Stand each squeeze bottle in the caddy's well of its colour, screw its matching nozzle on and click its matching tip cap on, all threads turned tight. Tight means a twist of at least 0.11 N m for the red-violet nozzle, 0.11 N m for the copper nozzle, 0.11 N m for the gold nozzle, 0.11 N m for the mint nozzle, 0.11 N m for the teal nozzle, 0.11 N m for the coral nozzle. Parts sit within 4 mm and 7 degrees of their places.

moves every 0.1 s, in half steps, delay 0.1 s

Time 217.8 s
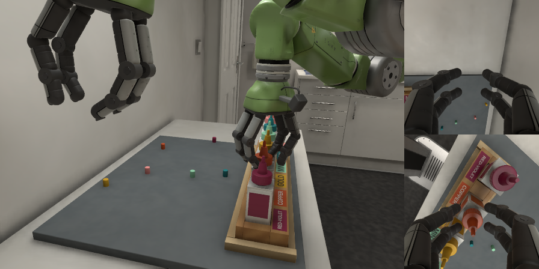C519 R532556380499600500407499463037t518476647i518529647m482529646r482475646e596519416 L471518326475597498405476519033t518524647i518476647m482476646r482524647e554494334

hold
hold
Ri500499500
hold
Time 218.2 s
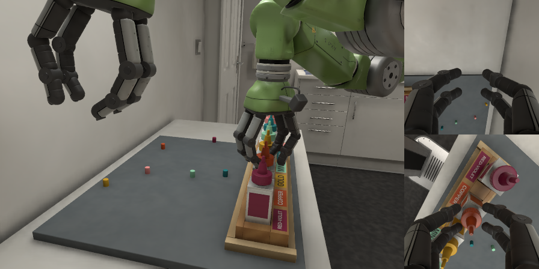C519 R532556380499600500407499463033t518476647i518525647m482525646r482476646e596519416 L471518326475597498405476519033t518524647i518476647m482476646r482524647e554494334

R501494501t500498500i500501500m500502500r500498500
R501482501i500502500
R501464504500498500500t500498500
R498448507500494503500
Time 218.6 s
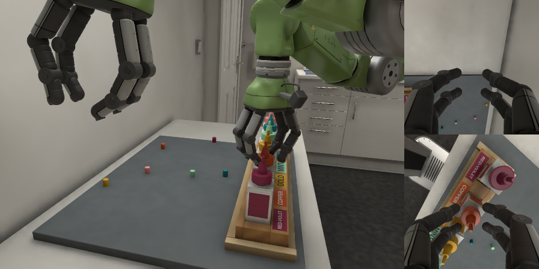C519 R532553380499600500407499463036t518474647i518526647m482526646r482474647e596516416 L471518326475597498405476519033t518524647i518476647m482476646r482524647e554494334

R488444519501486507500
R470462544507472513500
R449488569511460517500
R433518587513454520500
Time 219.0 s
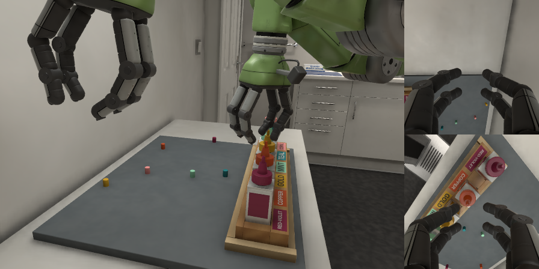C519 R525545389491600503416494446037t518474647i518527647m482527646r482474647e595512418 L471518326475597498405476519033t518524647i518476647m482476646r482524647e554494334

R426540594515452522500
R425556592516450523500
R429564588518450522500
R431574584522452521500
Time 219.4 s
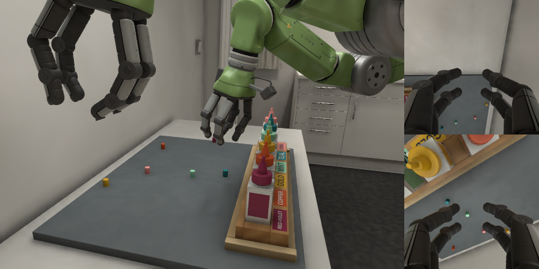C519 R511554405476597507438491422037t518474647i518527647m482527646r482474647e594519423 L471518326475597498405476519033t518524647i518476647m482476646r482524647e554494334

R437576576522456521500
R444576560519462518500
R456568544516470515500
R474550525511484509500
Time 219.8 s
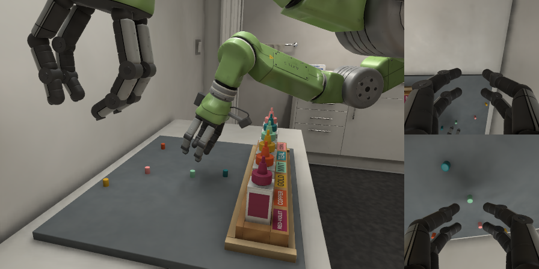C519 R496571421462591512467499406037t518474647i518527647m482527646r482474647e595529428 L471518326475597498405476519033t518524647i518476647m482476646r482524647e554494334

R488530511504494504500
R497514503
hold
hold
